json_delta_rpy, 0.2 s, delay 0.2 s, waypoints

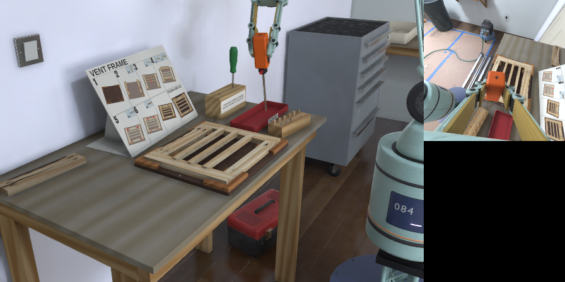R 193 -503 323, 52 16 -84, 22 -97 -5, 41. Camera 1458 133 627, -77 -50 -40, -54 84 -1

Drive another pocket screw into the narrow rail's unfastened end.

{"arm": {"position": {"x": -72.1, "y": 37.4, "z": -1.5}, "rotation": {"roll": 0.7, "pitch": -10.4, "yaw": 1.5}, "grip": 0.18}}
